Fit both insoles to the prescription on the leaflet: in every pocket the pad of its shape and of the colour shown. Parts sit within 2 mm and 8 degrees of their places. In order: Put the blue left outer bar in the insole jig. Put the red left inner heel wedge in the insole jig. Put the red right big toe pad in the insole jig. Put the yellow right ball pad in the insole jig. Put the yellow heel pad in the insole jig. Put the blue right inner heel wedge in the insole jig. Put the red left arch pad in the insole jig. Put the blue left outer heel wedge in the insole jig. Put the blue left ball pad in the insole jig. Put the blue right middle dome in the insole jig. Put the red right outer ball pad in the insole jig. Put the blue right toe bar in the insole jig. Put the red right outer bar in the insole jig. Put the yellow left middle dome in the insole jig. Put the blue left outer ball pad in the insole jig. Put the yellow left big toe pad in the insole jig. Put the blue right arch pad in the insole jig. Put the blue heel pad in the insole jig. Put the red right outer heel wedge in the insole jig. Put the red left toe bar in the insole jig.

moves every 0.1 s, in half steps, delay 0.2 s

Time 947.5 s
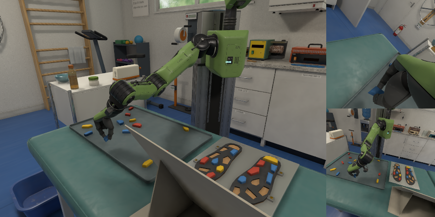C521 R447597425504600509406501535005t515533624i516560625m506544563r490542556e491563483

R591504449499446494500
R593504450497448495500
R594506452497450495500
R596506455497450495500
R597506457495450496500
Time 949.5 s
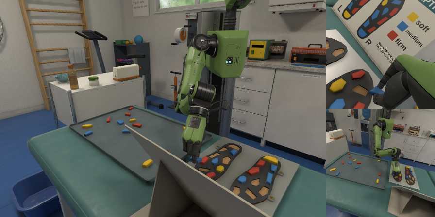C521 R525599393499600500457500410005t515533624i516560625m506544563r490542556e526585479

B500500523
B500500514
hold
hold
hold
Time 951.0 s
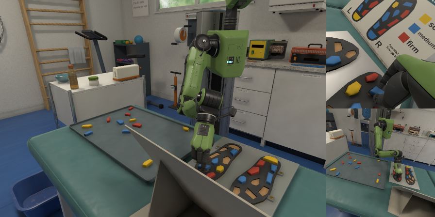C521 R532605390500600499461499408005t515533624i516560625m506544563r490542556e529587479

hold
hold
Rt501508498i501492498m500501499r500501500
Rt500503499i500497499m500501500r500501500
Rt500499500i500501500m500499500r500499500
Rt500498500i500502500m500499501r500499500
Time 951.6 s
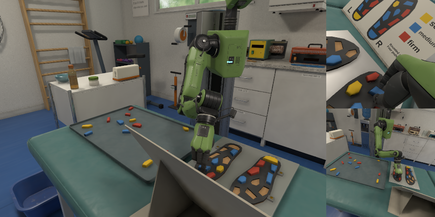C521 R532605389500600499461499408005t515532624i516560625m506545563r490543556e529587479

Rt500497500i499504500
hold
hold
Ri500502500
Ri500502500
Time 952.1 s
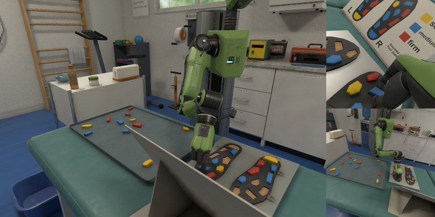C521 R532605389500600499461499408010t515529624i515563625m507544564r490542556e529587479

Rt501499500
R498500501
Rt501498500
R500498500t500499500
R500494500
R500490500t500501500m500500501r500500502
R500482500m500500505r500499505
R495476503501502502500m500500504r500499505
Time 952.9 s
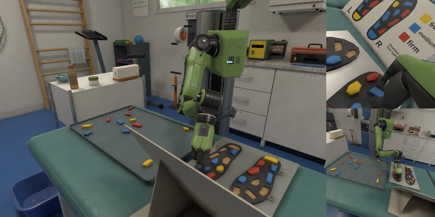C521 R532604390500600499461499408012t516528624i515565625m507544564r490542556e529586479

R463474508501512502500m500500507r500499506
R432476512500524504500r500499505
R415484519498528505500m500500505r500499504
R414494522498528505500
R430496516500522504500t499500500m500500502r500500501
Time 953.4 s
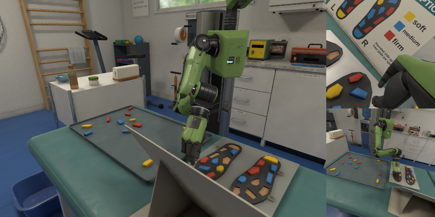C521 R520598392497600499448498415011t516528624i515565625m507543572r490540565e521583479

R449496510500516504500
R472498507499510503500
R489498505
hold
R498500501
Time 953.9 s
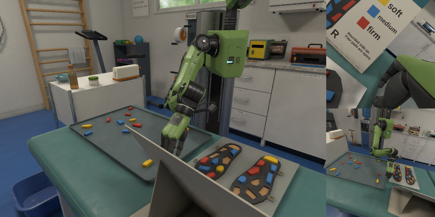C521 R508597395494600499437496423011t515528624i515565625m507543574r490540566e513581481

hold
R500500500
R502500499
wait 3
B499500498
B498500490
R500500500 B496500477
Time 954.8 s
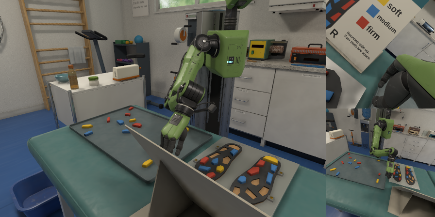C521 R508598395494600499437495423011t515528624i515565625m507543574r490540566e513581481

R498500501 B494500464
B492500453
B491500444
R498500501 B490501437
B488501431
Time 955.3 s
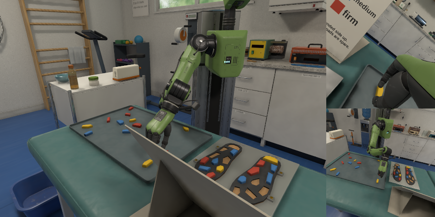C521 R488598409494600500428495431011t515528624i515565625m507543574r490540566e503581496

B487501428
R501498502 B487501425
R501498502 B488501425
B488501426
B488501431
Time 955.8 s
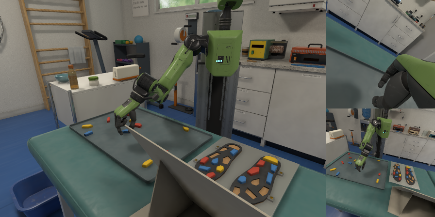C521 R452598448494600502412495453011t515528624i515565625m507543574r490540566e490581528

B489501436
B490501444
B492501453
R502500499 B494501464
B496500475
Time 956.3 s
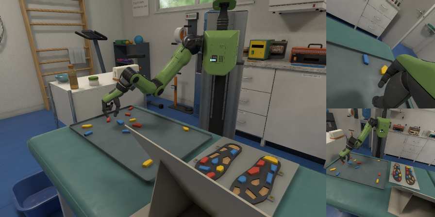C521 R430598490494600503403495477011t515528624i515565625m507543574r490540566e487581557

B498500487
R501500497
hold
hold
hold
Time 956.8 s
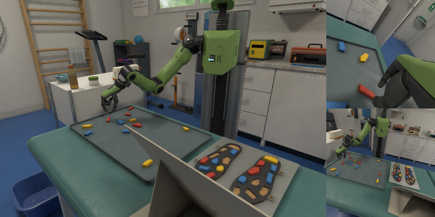C521 R427598501495600503402496483011t515528624i515565625m507543574r490540566e487581563

R494520492499500498500t500499500i500501500
R487538484495502496500
R488538486
R492528493497500499500
R498522496
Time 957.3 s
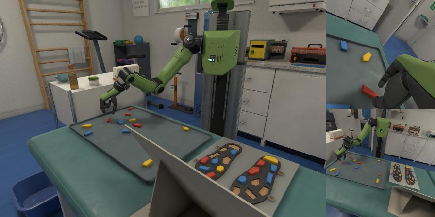C521 R425603499497600502401497483012t515528624i515566625m507543574r490540566e488582561

R499518498499500498500
R499514498499502498500
R500510500
hold
R500500500500502500500
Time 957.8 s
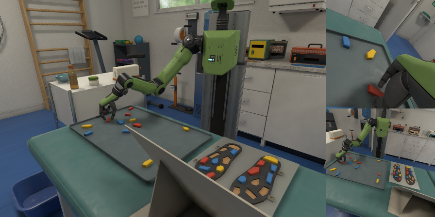C521 R424608498498600501401498484013t515527624i515566625m507543574r490540566e489583561

hold
hold
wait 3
R501500502
hold
hold
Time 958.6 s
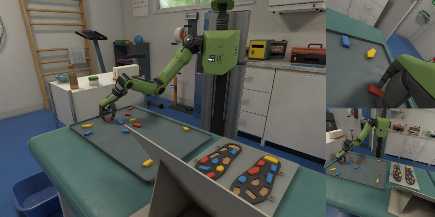C521 R424609499498600500401499485013t515527624i515566625m507543574r490540566e489583561

hold
Rt500505500i500496500
hold
Ri500495500
Rt500504500i500495500
Ri500495500
Rt500504500i501495500
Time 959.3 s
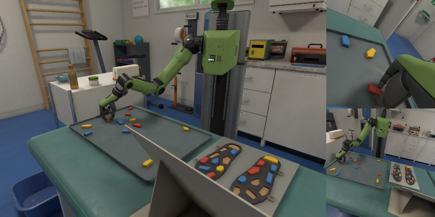C521 R424609499498600500401499485006t515532624i515561625m507543574r490540566e489583562

Rt500502499i500497499
Rt501506498i501493497m500500498r500500498
Rt501510497i502489496m500500497r500500497
Rt501511496m500500497
R500496500t501512497m500500497r500500497
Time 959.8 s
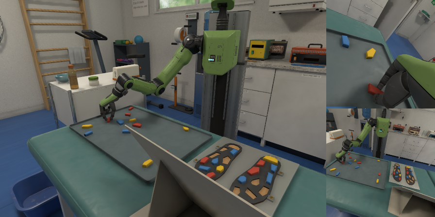C521 R424609499498600500401499485003t515533624i516558625m507544573r490540565e489583562

R500492500m500500497r500500497
R500486500t501511497m500500497
R502478499m500500497r500500497
R518476482497494499500
R549480450494486496500m500500497r500501497
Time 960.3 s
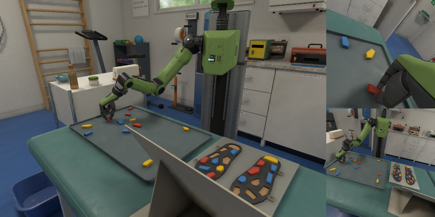C521 R424606499498600501401498485002t515534624i516558625m507544568r490540560e488582561

R569482429492480493500
R575476423490478494500m500500497
R577472427488478495500m500501498r500501499
R579466430488478495500
R578458433487478497500
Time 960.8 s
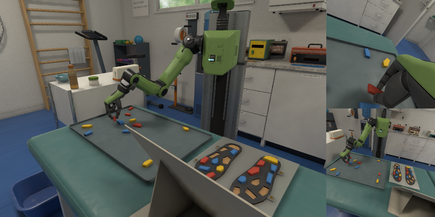C521 R440600483502600494405500470002t515534624i516558625m507544564r490541557e496585551

R577452436486478498500m500500499r500501499
R577446440484478499500
R575440446482480500500
R572432452481480503500
R567424459479482506500
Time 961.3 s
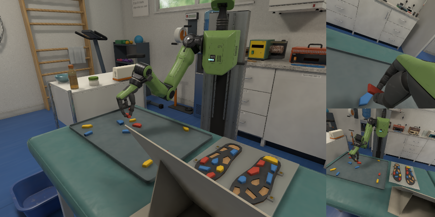C521 R461587466506598481413496451002t515534624i516558625m507545563r490543556e506586538

R555414472475486508500
R545404486472490512500
R524400503470496516500
R498402521467504519500
R473410539468512521500
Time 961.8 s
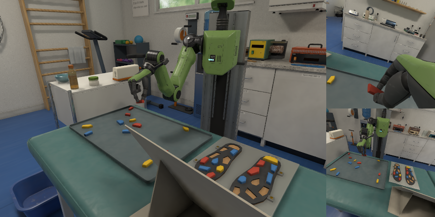C521 R475563458501592460421476443002t515534624i516558625m507545563r490543556e511584531

R456420550472516524500
R447430559474518524500
R444436562476518524500
R443440565479518524500t502511497
R443440568480516526500
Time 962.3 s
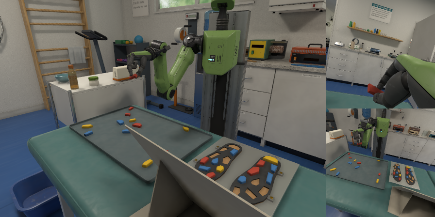C521 R464540469476575438424446464002t515534624i516558625m507545563r490543556e497583543

R445436569483514529500
R452434569484512531500
R461434565487506531500
R471434558492502533500
R481440546496496531500
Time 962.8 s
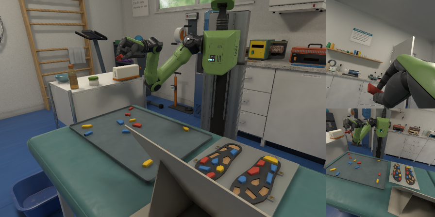C521 R449521488450553432439422484002t515534624i516558625m507545563r490543556e477572573

R492446533501492529500
R501454520507488526500
R508464507511484521500
R513478495516480519500
R518492486521478514500
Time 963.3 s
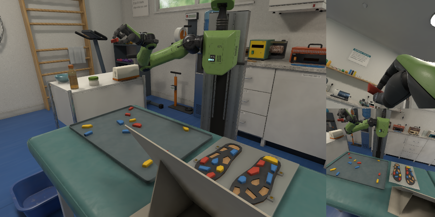C521 R446506497443539428464409480002t515534624i516558625m507545563r490543556e467540604

R519508479527476509500
R519522472534476505500
R520542465539474498500
R517562462546476492500
R510582463550478488500
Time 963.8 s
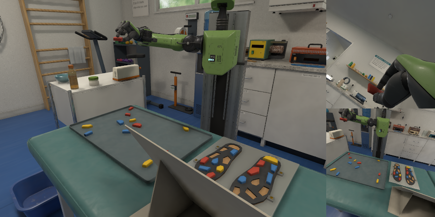C521 R451509492455552427480415452002t516534624i516558625m507545563r490543556e470499612

R504594469550482483500
R497600477546488481500
R490604485542492481500
R482604496537494481500
R476602506533498481500
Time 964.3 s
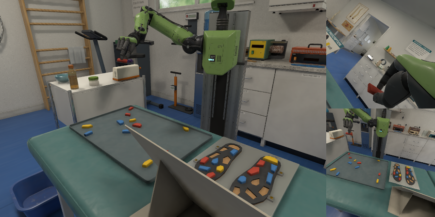C521 R453535485476585452481448417002t516534624i516558625m507545563r490543556e475474592

R472600516528500481500
R468600525525502483500
R465598532521504485500
R464594539518504486500
R463590546516506487500
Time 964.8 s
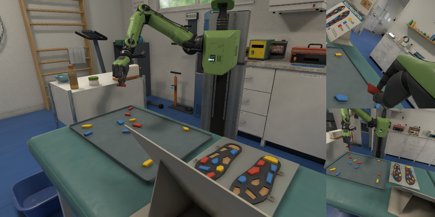C521 R447564490494597478475477406002t516534624i516558625m507545563r490543556e469479579

R464586552512508489500
R467574550512506492500
R475558544508506494500
R487536527505504497500
R495516512
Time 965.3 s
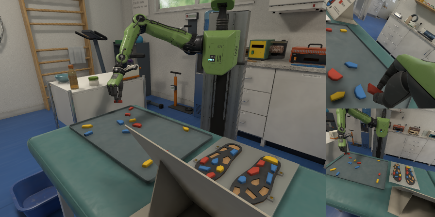C521 R438587504504599490468492405002t516534624i516558625m507545563r490543556e464492581

hold
hold
hold
hold
B500500502
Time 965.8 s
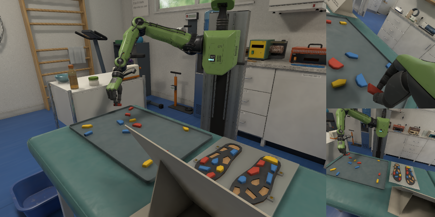C521 R436590507504600492467494406002t516534624i516558625m507545563r490543556e464493581

B500500509
B500500520
B500500531
R501500497 B500500540
B500500549
R502498499 B500500557
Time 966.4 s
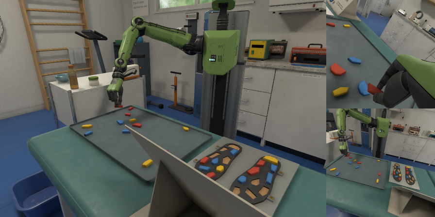C521 R441590496505600492474494404002t516534624i516558625m507545563r490543556e463493570

B500500563
R502500499 B500500569
R502500499 B500500573
B500500576
R502498499 B500500578
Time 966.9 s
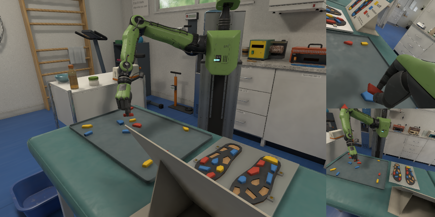C521 R463590463507600493497494400002t516534624i516558625m507545563r490543556e467493539

B500500579
B500500577
B500500575
B500500571
B500500566
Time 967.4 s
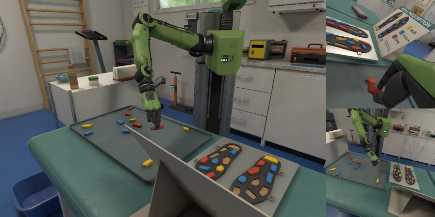C521 R500590430508600496527494404002t516534624i516558625m507545563r490543556e482493504

B500500560
B500500552
R498500501 B500500544
B500500534
B500500525
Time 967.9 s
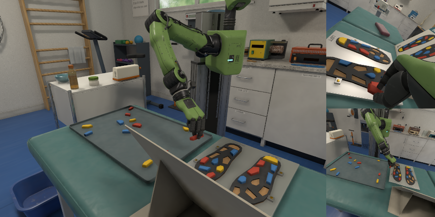C521 R535590413509600498548494413002t516534624i516558625m507545563r490543556e499493482

R498500501 B500500514
hold
R498500501
hold
R500500500
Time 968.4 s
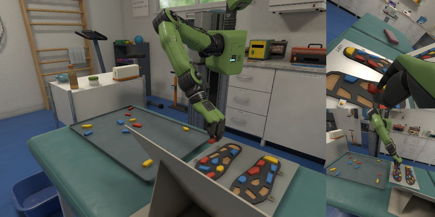C521 R545590410509600498554494416002t516534624i516558625m507545563r490543556e503493477

hold
hold
R500502500
R500514500e500514500
R502528499e500530500
R502538499e500540500
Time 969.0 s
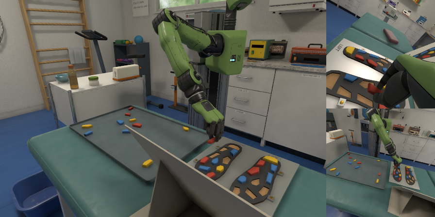C521 R544591410509600498553494416002t516534624i516558625m507545563r490543556e503494478

R502536499e500536500
R500526500e500526500
hold
hold
hold
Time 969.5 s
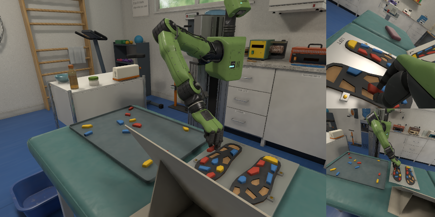C521 R544599410509600498553494416002t516534624i516558625m507545563r490543556e503502478

hold
R509512500503500510500
R515524499502498517500
R513524500504498516500
R506518499503500510500
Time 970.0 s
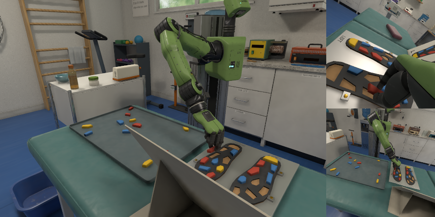C521 R545601410503600499554498416002t516534624i516558625m507545563r490543556e508500474

R502512499
R501508502500500504500
R501506502t502512496i501491497
R502504499501500502500
R500504500
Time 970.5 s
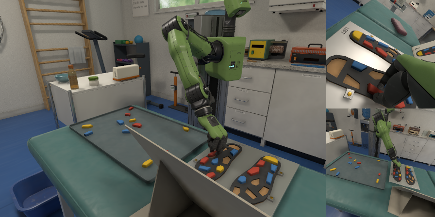C521 R546605410497600501554502416002t516534624i516558625m507545563r490543556e513500471

R500502500
hold
hold
hold
Rt501508497i501493498
Rt500503499i500498499
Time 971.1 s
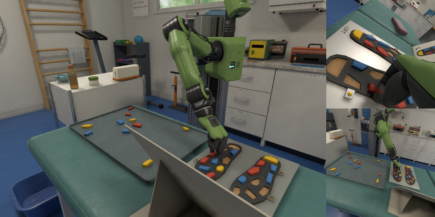C521 R546605410497600501554503416002t516535624i516558625m507545563r490543556e513500471

Rt500499500i500501500
Rt500498500i500502500
Rt500497500i499504500
hold
hold
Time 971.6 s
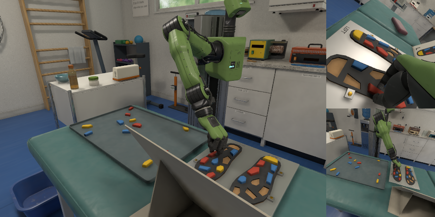C521 R546605410497600501554503416005t516532624i516559625m507545563r490543556e513500471

Ri499503500
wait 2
Ri500502501
hold
R500498500
R500496500
R498492501498500496500
R498484501496500493500i500499500m500500502r500499503
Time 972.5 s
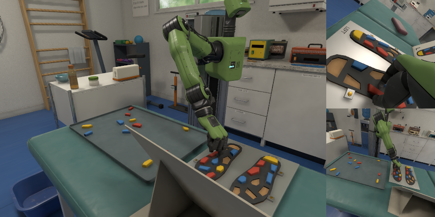C521 R546605410497600501554503416009t515530624i515564626m507545563r490543556e513500471

R500476504497496490500m500499507r500499505
R507476514500476496500m500499505r500499505
R516480528501456502500m499500507r500499506
R518484536500448504500m499500505r500499505
R517488538500446504500m499500505r500499504
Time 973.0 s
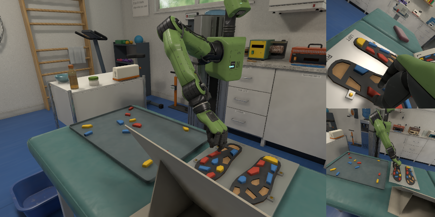C521 R548600413501600500568499427008t515530624i515564626m507544569r490541561e507500475

R517494543502446504500m500500502
R518496545502446504500m500500502
R517496545502446504500r500500501
R515498546501446502500
R515500546502446499500
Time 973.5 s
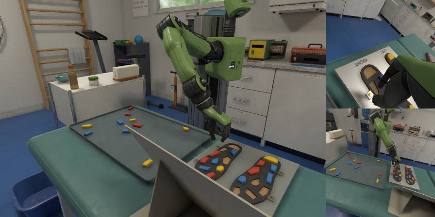C521 R553598425497600500596502471008t515530624i515564626m506543574r490540566e508498475

R515500546502446499500
R514500545503446501500
R515500546502446499500
R514498545501446497500
R512498541501448497500
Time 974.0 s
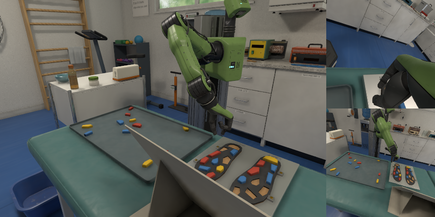C521 R557598437498600499597502523008t515530624i515564626m506543574r490540566e513496472

R510498533502458499500
R509498522502470499500
R505498513502482499500
hold
hold
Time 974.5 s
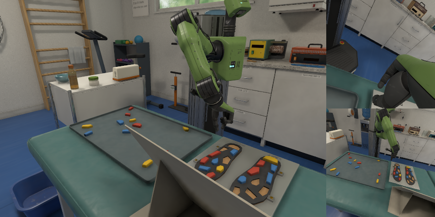C521 R560597445500600500584500555008t515530624i515564626m506543574r490540566e521494469

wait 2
B500500499
B500500491
B500500474
B500500457
R497500499 B500500444
